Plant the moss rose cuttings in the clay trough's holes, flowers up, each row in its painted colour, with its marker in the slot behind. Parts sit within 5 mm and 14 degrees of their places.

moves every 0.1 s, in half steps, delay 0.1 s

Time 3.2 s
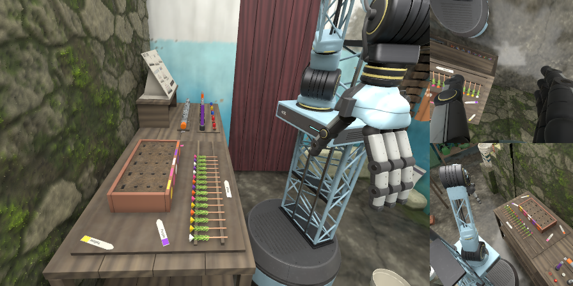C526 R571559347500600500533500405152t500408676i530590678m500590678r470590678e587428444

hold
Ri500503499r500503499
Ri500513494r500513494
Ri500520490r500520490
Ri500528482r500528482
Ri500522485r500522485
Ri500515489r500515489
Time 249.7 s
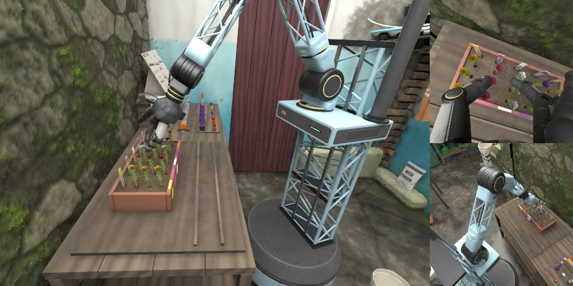C526 R442587423449586493470490595036t500469676i530625657m500529678r470623659e545441463

R467524481512524502500
R469528481514532502500e478544427
R472536485514534502500e479550423
R484542491510522502500e488544428
R496538494e500530440
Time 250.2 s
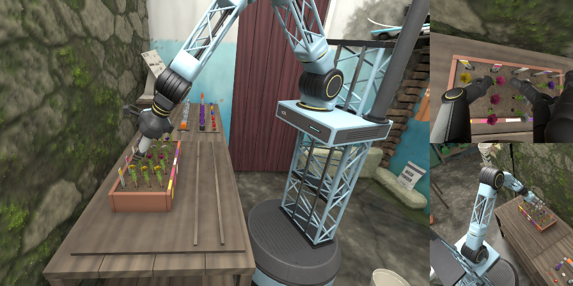C526 R434595419450585514494480598036t500469676i530625657m500529678r470623659e540452445

R502522496e507516458
R502510492e509508472
R502502490e509506480
R502500488e509504482
R500500490e507504484
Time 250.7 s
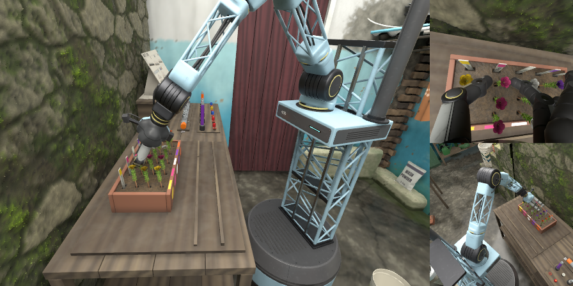C526 R435599418449585515494479598036t500469676i530625657m500529678r470623659e541454439

R500500492e506504486
hold
hold
hold
R500494504
R500484506e510492498
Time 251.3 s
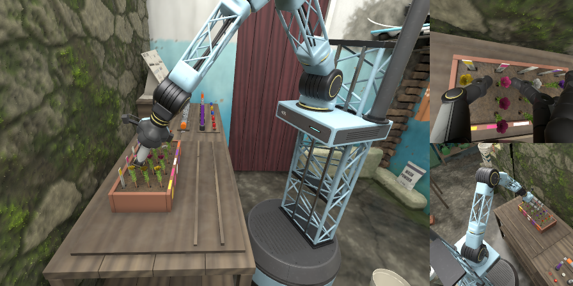C526 R435599416449585515494479598036t500469676i530625657m500529678r470623659e542455436

R500460500e520482503
R503444482e522474511
R506450444e516486499
R507472414e509506478
R507516420r500503497e499526462
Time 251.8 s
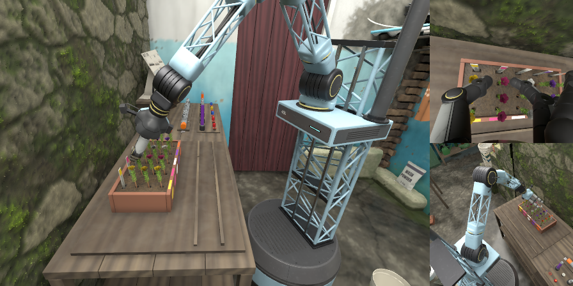C526 R435588409449585514494480598036t500469676i530625657m500529678r470623659e547451436

R504548454e489536458
R500556486e487534466
R500542496e491524478
R502522494e496514486
R500508492e498508492
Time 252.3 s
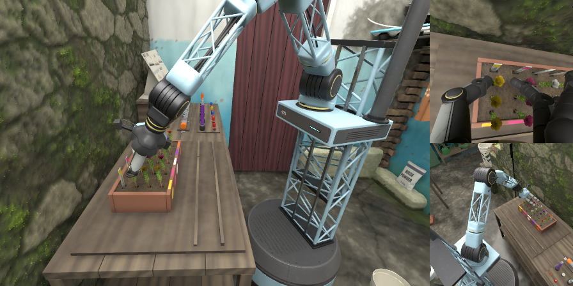C526 R436598400449585515494479598036t500469676i530625657m500529678r470622659e544459428

R500502490e500504496
R500500490e500504496
R500498490e500502496
R500498492e500502498
Re500502498
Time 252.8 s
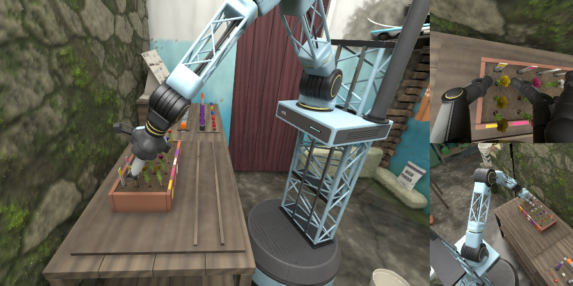C526 R436599398449585515494479598036t500469676i530625657m500529678r470622659e544459427

hold
hold
R500496504
R500488506
R502466508496500500500
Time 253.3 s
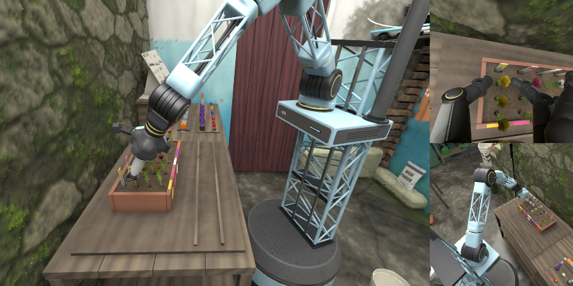C526 R436597398449585515494479598036t500469676i530625657m500529678r470622659e545459427

R506446510492496500500t500498500m500501500
R517432519484490497500t500495500m500505500
R531432525474486495500t500494500m500506500
R537434529470486495500e522428609
R539446529474488495500e525440593
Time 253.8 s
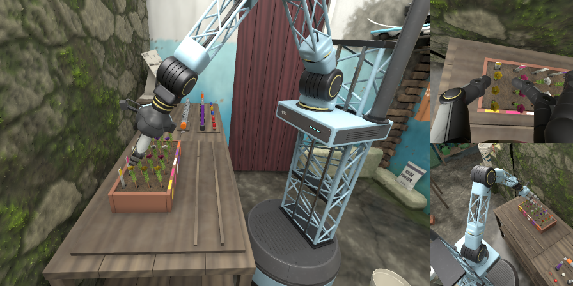C526 R442582402450587496485496599046t500464676i530625657m500534678r470622659e550443446

R541462527478490495500e523454581
R543472529480490495500e519460583
R541474531482490497500e517466581
R537478527484492499500e516472567
R535486521488496500500e514478557
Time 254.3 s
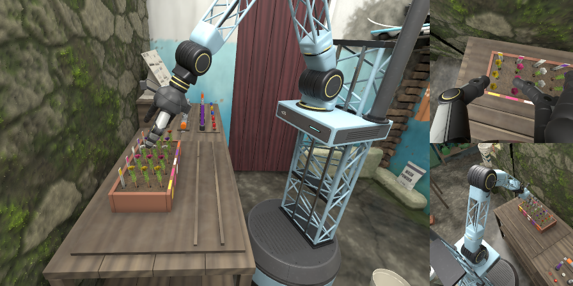C526 R451574409453585479478511597048t500463676i530625657m500535678r470622659e556434462

R533490519488496500500e512482554
R531490523488496502500e510486558
R537490527488496502500e512484564
R557486538484498507500e532476567
R578484549481500515500e554470562
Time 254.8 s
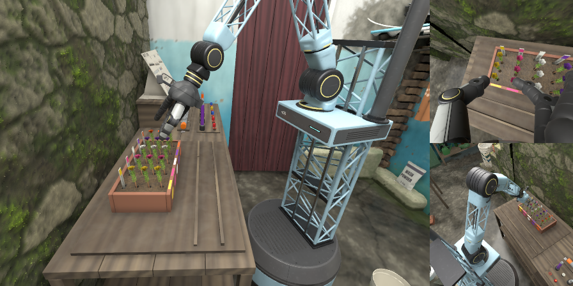C526 R463570416450580467474522594048t500463676i530625657m500535678r470622659e562428479

R580486547483502517500e563472530
R563492536491506518500e556478498
R547498524497508518500e545484482
R537500521503512516500e535490475
R531500519508514514500e527494473
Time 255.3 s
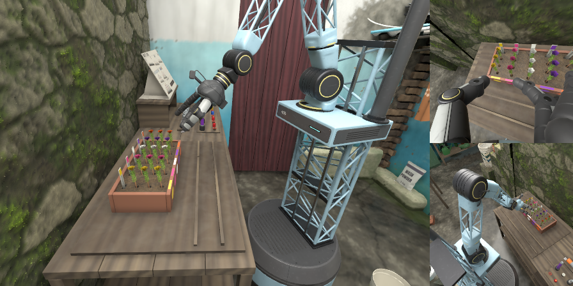C526 R479568425436569465475525594048t500463676i530625657m500535678r470622659e576422480

R524502513512516514500e521496471
R520504509516516513500e513500470
R516504507518516511500
R512504504520516507500
R508506500520516505500
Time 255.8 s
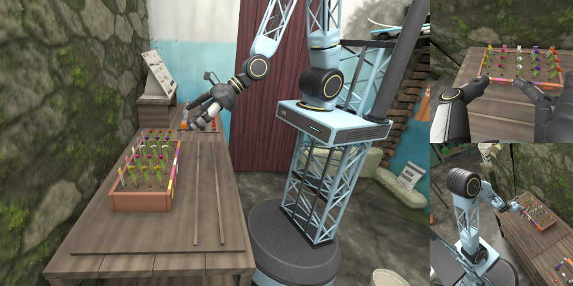C526 R483568429426565484487510599048t500463676i530625657m500535678r470622659e580422473

R504504496518514505500
R502504498512510502500
hold
R500500500502502500500
hold
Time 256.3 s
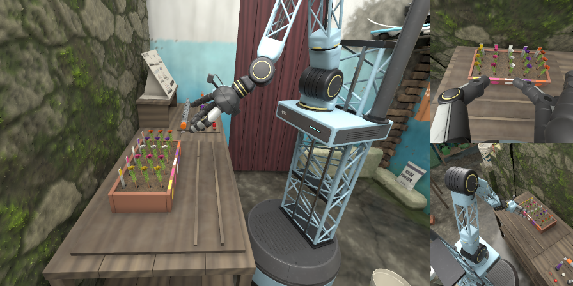C526 R484569429424564496494500600048t500463676i530625657m500535678r470622659e580423467

hold
hold
hold
hold
hold
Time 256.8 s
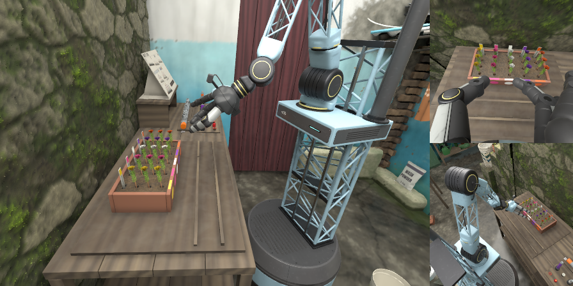C526 R484569429424564496494500600048t500463676i530625657m500535678r470622659e580423467

hold
hold
hold
hold
hold
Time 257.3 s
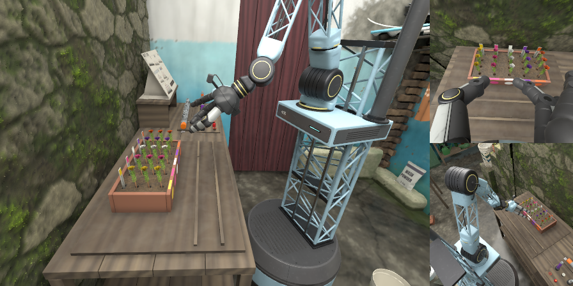C526 R484569429424564496494500600048t500463676i530625657m500535678r470622659e580423467

done
